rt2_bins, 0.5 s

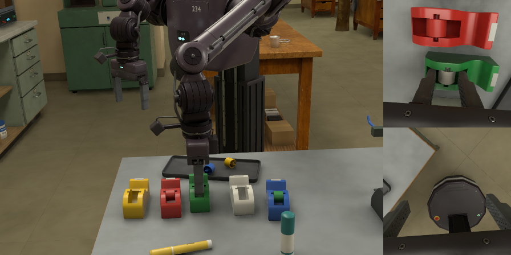R 440 51 149, 0 0 -100, 0 -100 0, 110. L 559 431 56, 0 0 -100, -70 -72 1, 32. Camera 1232 1105 554, -65 -67 -35, -70 71 -4

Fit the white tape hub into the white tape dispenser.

0 128 128 128 128 128 128 0 129 128 118 129 127 128 182
